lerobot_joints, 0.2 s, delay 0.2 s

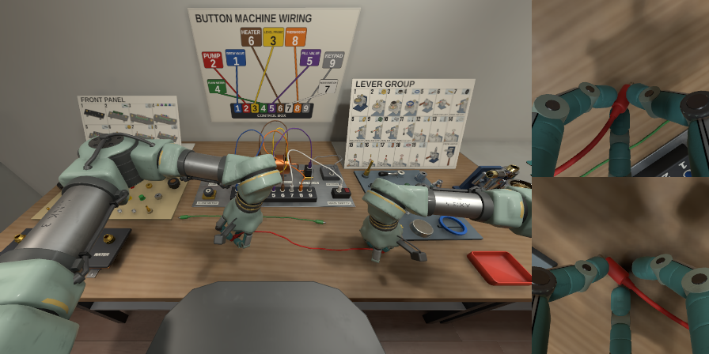R joints 84 58 -102 129 -148 118 124, 371 -330 18, 0 -30 -95, 1 95 -30, 23, tips 0 -20 146, 17 10 146, -17 10 146. L joints 89 17 -94 118 -137 130 145, 376 83 79, -1 29 -96, 0 96 29, 9, tips 0 15 144, 9 -6 145, -10 -7 145. Torso joints 308. Base. Head 0 42. Camera 108 -1 549, 74 0 -68, 0 -100 0
{"right_j1.pos": 84.4, "right_j2.pos": 57.6, "right_j3.pos": -102.0, "right_j4.pos": 128.7, "right_j5.pos": -147.9, "right_j6.pos": 117.6, "right_j7.pos": 124.2, "right_grip.pos": 16, "right_thumb_x.pos": 0.0, "right_thumb_y.pos": -19.8, "right_thumb_z.pos": 146.3, "right_index_x.pos": 17.2, "right_index_y.pos": 10.3, "right_index_z.pos": 146.2, "right_middle_x.pos": -16.6, "right_middle_y.pos": 9.9, "right_middle_z.pos": 146.5, "left_j1.pos": 88.8, "left_j2.pos": 16.6, "left_j3.pos": -93.8, "left_j4.pos": 117.6, "left_j5.pos": -136.6, "left_j6.pos": 130.3, "left_j7.pos": 144.6, "left_grip.pos": 7, "left_thumb_x.pos": 0.0, "left_thumb_y.pos": 14.6, "left_thumb_z.pos": 144.5, "left_index_x.pos": 9.3, "left_index_y.pos": -6.2, "left_index_z.pos": 144.8, "left_middle_x.pos": -10.1, "left_middle_y.pos": -6.7, "left_middle_z.pos": 144.6, "t1.pos": 308.2, "forward.pos": 0.0, "left.pos": 0.0, "turn_left.pos": 0.0, "pan.pos": -0.1, "tilt.pos": 42.4}

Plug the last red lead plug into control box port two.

{"right_j1.pos": 84.1, "right_j2.pos": 58.5, "right_j3.pos": -101.9, "right_j4.pos": 128.4, "right_j5.pos": -147.7, "right_j6.pos": 116.7, "right_j7.pos": 123.5, "right_grip.pos": 13, "right_thumb_x.pos": 0.0, "right_thumb_y.pos": -20.2, "right_thumb_z.pos": 147.0, "right_index_x.pos": 13.9, "right_index_y.pos": 8.2, "right_index_z.pos": 146.0, "right_middle_x.pos": -12.2, "right_middle_y.pos": 7.8, "right_middle_z.pos": 146.3, "left_j1.pos": 88.8, "left_j2.pos": 16.5, "left_j3.pos": -93.8, "left_j4.pos": 117.7, "left_j5.pos": -136.5, "left_j6.pos": 130.3, "left_j7.pos": 144.6, "left_grip.pos": 0, "left_thumb_x.pos": 0.0, "left_thumb_y.pos": 8.7, "left_thumb_z.pos": 141.5, "left_index_x.pos": -5.7, "left_index_y.pos": -1.2, "left_index_z.pos": 135.8, "left_middle_x.pos": 4.7, "left_middle_y.pos": -2.5, "left_middle_z.pos": 136.6, "t1.pos": 308.0, "forward.pos": 0.1, "left.pos": -0.1, "turn_left.pos": 0.0, "pan.pos": -0.1, "tilt.pos": 42.4}
